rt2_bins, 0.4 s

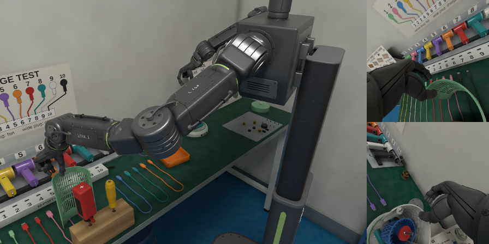R 515 -253 1062, -3 0 -100, 99 12 -3, 28, tips 13 19 104, 20 59 105, 5 60 105, -8 34 55, -19 34 49. L 525 520 1009, -10 -2 -100, -98 -18 10, 28, tips 13 -19 105, 20 -60 105, 5 -60 105, -8 -34 56, -18 -33 50. Base. Camera -168 928 1582, 44 -76 -48, -86 -52 2

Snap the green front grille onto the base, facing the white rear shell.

0 128 128 128 128 128 128 166 128 128 128 128 128 128 128 128 128 128 128 128 128 128 128 128 128 118 128 128 128 160 128 128 128 128 128 128 128 128 128 128 128 128 128 128 128 128 128 128
